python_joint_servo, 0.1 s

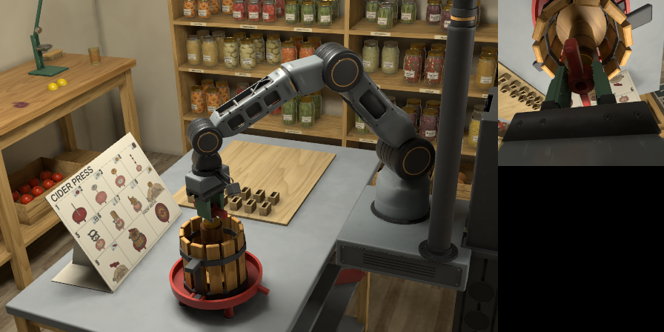R joints -41 31 85 0 64 58, 446 335 250, 1 0 -100, 29 96 0, 32. Torso joints 591. Base. Camera -177 1420 971, 39 -81 -44, -91 -41 -5
arm.servo_j([-0.716, 0.545, 1.485, -0.005, 1.108, 1.011])
arm.gripper.move(0.032)
torso.move(0.591)
base.move(0.000, 0.000, 0.000)

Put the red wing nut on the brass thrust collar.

arm.servo_j([-0.713, 0.544, 1.489, 0.004, 1.102, 1.004])
arm.gripper.move(0.072)
